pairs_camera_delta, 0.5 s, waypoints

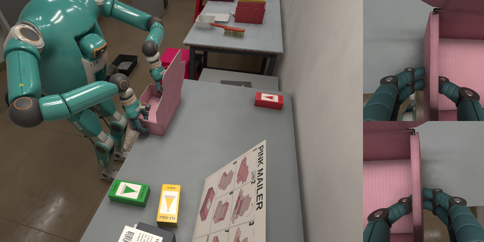R -157 33 959, 30 73 61, -29 68 -68, 3, tips 0 -17 143, 12 4 144, -12 3 144. L -80 -143 1133, 27 78 56, -34 62 -71, 4, tips 0 18 144, 12 -4 144, -12 -3 144. Base. Camera 726, -3 -71 -70

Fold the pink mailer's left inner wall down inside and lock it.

R: position x=-3 y=+7 z=+6 rotation rx=-0.1 ry=-0.6 rz=+0.6 grip=-3 thumb thumb_x=+0 thumb_y=+21 thumb_z=-10 index index_x=+0 index_y=-15 index_z=-7 middle middle_x=+0 middle_y=-14 middle_z=-7 | L: position x=+0 y=+5 z=+3 rotation rx=+4.9 ry=+0.9 rz=-1.1 grip=-4 thumb thumb_x=+0 thumb_y=-10 thumb_z=-4 index index_x=+0 index_y=+6 index_z=-2 middle middle_x=+0 middle_y=+5 middle_z=-1 | base forward=+0 left=+0 turn_left=+0.0
